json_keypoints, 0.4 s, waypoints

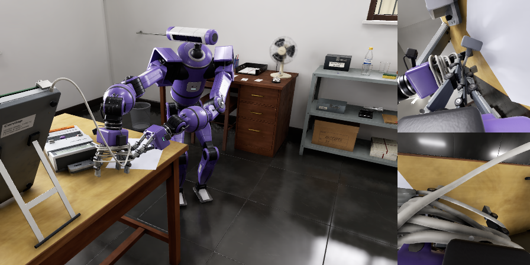R 808 -527 798, 20 -16 -97, 56 -79 25, 99. L 751 -439 825, 47 -84 -28, -2 30 -95, 2. Camera 1815 -473 1376, -88 26 -40, 28 96 1
{"right": {"points": [784.0, -508.2, 913.9, 774.9, -480.4, 783.2, 841.7, -574.5, 812.8]}, "left": {"points": [694.9, -338.3, 858.0, 751.1, -435.6, 814.5, 751.6, -442.2, 835.2]}}

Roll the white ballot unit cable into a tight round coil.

{"right": {"points": [783.0, -507.1, 916.9, 772.1, -474.3, 785.2, 842.8, -576.9, 816.5]}, "left": {"points": [691.3, -334.7, 861.2, 744.0, -423.5, 795.9, 747.9, -440.5, 838.3]}}
